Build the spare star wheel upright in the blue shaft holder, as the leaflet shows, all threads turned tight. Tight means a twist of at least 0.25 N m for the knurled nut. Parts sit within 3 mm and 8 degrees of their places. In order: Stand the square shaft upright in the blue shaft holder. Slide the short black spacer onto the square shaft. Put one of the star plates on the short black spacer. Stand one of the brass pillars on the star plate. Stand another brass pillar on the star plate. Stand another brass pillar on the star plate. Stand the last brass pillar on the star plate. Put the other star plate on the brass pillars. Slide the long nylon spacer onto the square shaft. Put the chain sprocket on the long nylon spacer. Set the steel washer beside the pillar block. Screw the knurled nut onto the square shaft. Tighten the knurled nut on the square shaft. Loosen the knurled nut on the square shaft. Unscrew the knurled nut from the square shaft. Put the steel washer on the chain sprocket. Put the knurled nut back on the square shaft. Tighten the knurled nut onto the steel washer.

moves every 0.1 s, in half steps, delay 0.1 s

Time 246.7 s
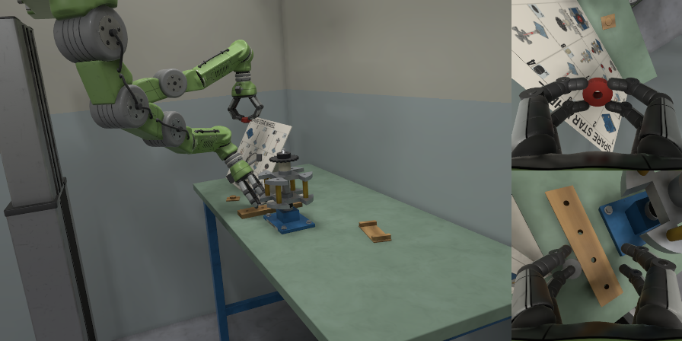C515 R495612581550583473491474404072t518456646i518544646m482544646r482456646e432538530 L486552649500600500404500527024t519521630i518481630m482482630r482521631e424510607

R494506500
R494502502
R492502501
R492502499
R490502497
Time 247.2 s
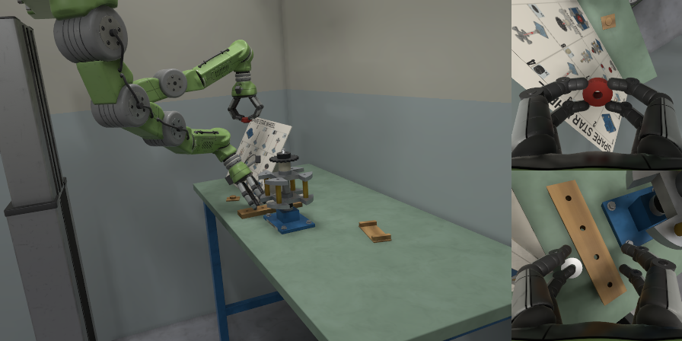C515 R493613582550582473491474404072t518456646i518544646m482544646r482457646e432538531 L486552649500600500404500527024t519521630i518481630m482482630r482521631e424510607

R488502497
R488502497
R488502497
R486502497r500498501
R486502497
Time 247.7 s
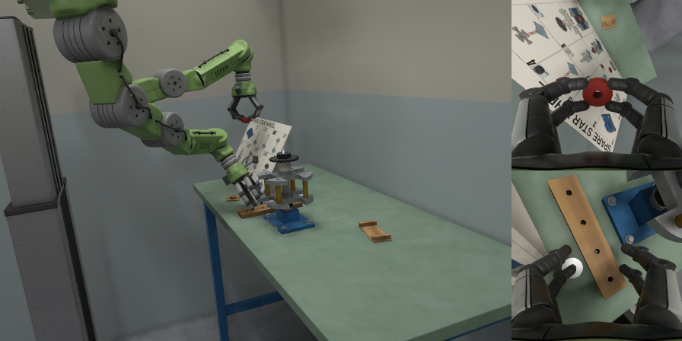C515 R491614582550583473491474404072t518456646i518544646m482544646r482457646e431539530 L486552649500600500404500527024t519521630i518481630m482482630r482521631e424510607

R486502497
R486502495
R486502495r500497500
R486502497
R486502497
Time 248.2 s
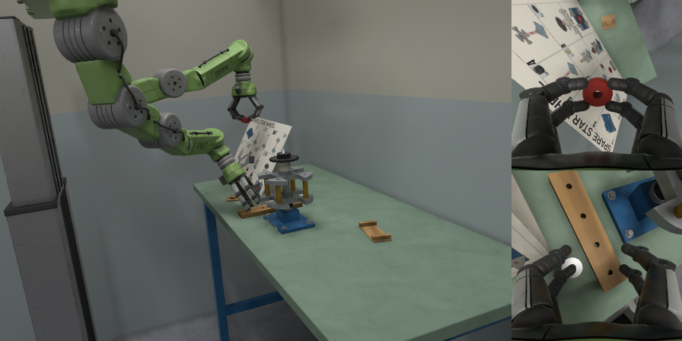C515 R488613582550583473491474404072t518456646i518544646m482544646r482457647e429539530 L486552649500600500404500527024t519521630i518481630m482482630r482521631e424510607

R486502497r500497500
R486504497
R484504497
R484502495 Li501509495m501509495r501490495
R486502495r500497500
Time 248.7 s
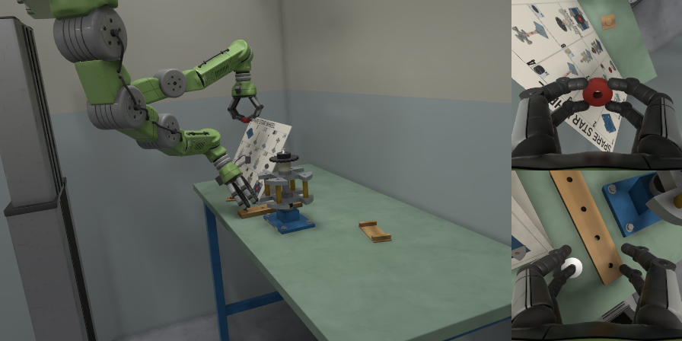C515 R484614583550583474491474404072t518456646i518544646m482544646r482456647e428540529 L486552649500600500404500527024t519521630i518481630m482482630r482521631e424510607

R486504497
R486504497
R486504497
R486504495
R490502495498498500500
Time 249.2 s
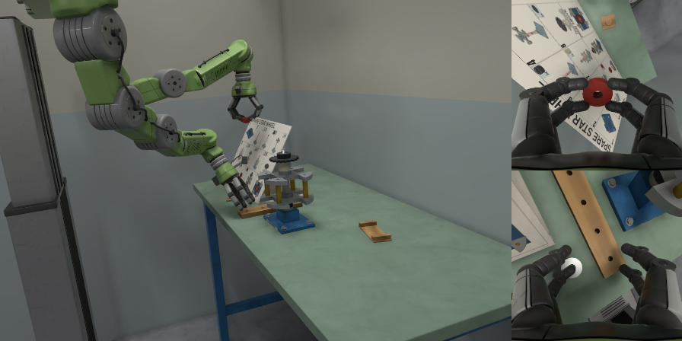C515 R482614583550583474491475404072t518456646i518544646m482544646r482456646e427540529 L486552649500600500404500527024t519521630i518481630m482482630r482521631e424510607

hold
Li501509495m501509496r501490495
hold
R498498494
R498478496500500500500
R498456498502502500500t500503496i500497496m500497496r500502496
